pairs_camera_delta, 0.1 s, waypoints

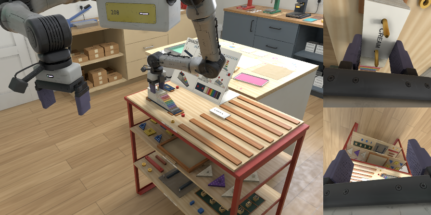R -235 -8 655, 3 86 51, -94 -15 31, 94. L -25 -104 1497, 2 86 51, 79 -33 52, 49. Base. Camera 757, -3 -86 -51

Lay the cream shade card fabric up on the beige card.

R: position x=+0 y=+0 z=+0 | L: rotation rx=+0.0 ry=+0.5 rz=+0.4 grip=+18 | base forward=+0 left=+0 turn_left=+0.0
